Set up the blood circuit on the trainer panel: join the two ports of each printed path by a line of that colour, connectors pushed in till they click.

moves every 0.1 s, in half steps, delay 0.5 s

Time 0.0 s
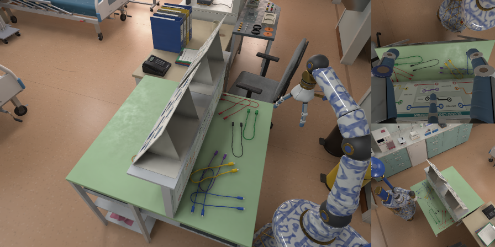C549 R624695437500600500420500441142t500418647i571541647m429541647e647664365

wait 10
B501498502
B502492506
B505483512
B508475519
B510468525
B512461530
B515454536
B517449540
B518444543
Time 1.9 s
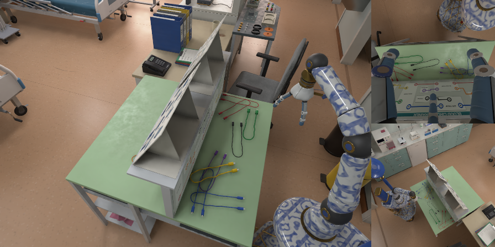C549 R624695440500600500421500438142t500418647i571541647m429541647e648664368

B519440545
B521438548
B522436550
B522435551
B522435550
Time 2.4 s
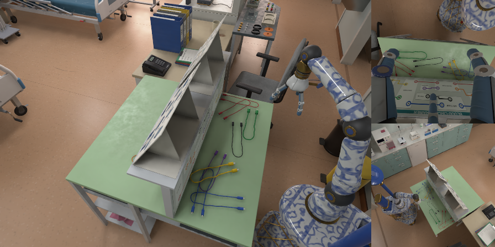C549 R623695455500600500430500428142t500418647i571541647m429541647e656664386

B521437549
B520439547
B519443544
B518446542
B516452537
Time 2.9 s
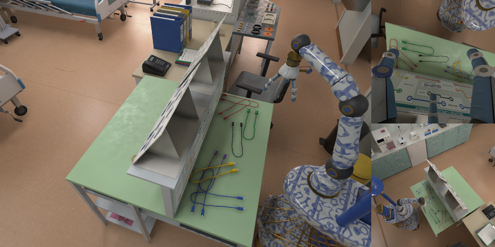C549 R620695477500600500445500417142t500418647i571541647m429541647e665664415

B513457532
B511465527
B509472522
B506480516
B503487510
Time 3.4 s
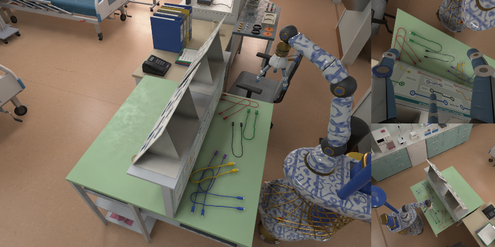C549 R612695497500600500461500408142t500418647i571541647m429541647e668664448

hold
hold
hold
hold
R499502502
